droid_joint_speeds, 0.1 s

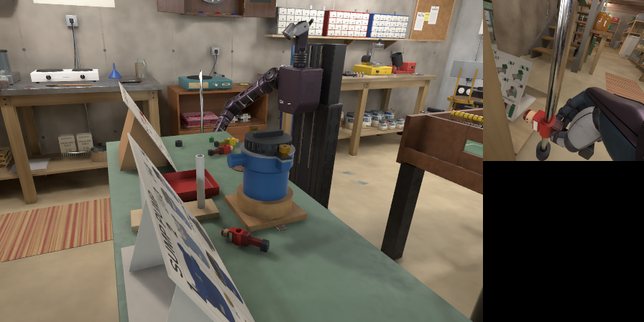R joints 37 46 -82 68 0 -3 108, 504 -214 525, 9 48 -87, 99 -12 4, 12, tips 13 24 104, 20 50 106, 5 49 106, -8 36 47, -18 35 42. Torso joints 527. Base. Camera 1176 1222 1245, -51 -78 -37, -84 54 3

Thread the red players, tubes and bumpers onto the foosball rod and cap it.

[-0.20, -0.48, 0.33, -0.91, -0.11, 0.49, -0.23, 0.99, 0.000, 0.000, 0.000, 0.000, 0.000, 0.000, 0.000, 0.000, 0.000, 0.000, 0.000, 0.000, 0.000, 0.000, 0.000, 0.000, 0.000, 0.000, 0.00]
